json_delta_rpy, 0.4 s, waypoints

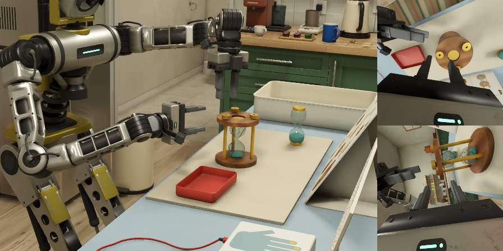R 479 53 947, 32 95 -2, 3 -3 -100, 50. L 533 100 1019, 2 -5 -100, 35 94 -4, 40. Base. Camera 1401 -1405 1451, -53 80 -29, 83 56 3

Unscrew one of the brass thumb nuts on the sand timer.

{"right": {"position": {"x": 2.0, "y": 6.0, "z": -9.0}, "rotation": {"roll": 1.6, "pitch": 1.7, "yaw": 0.6}}, "left": {"position": {"x": 8.0, "y": -4.4, "z": -0.7}, "rotation": {"roll": 2.8, "pitch": 1.3, "yaw": -5.2}}, "base": {"forward": -0.2, "left": 0.0, "turn_left": 0.0}}
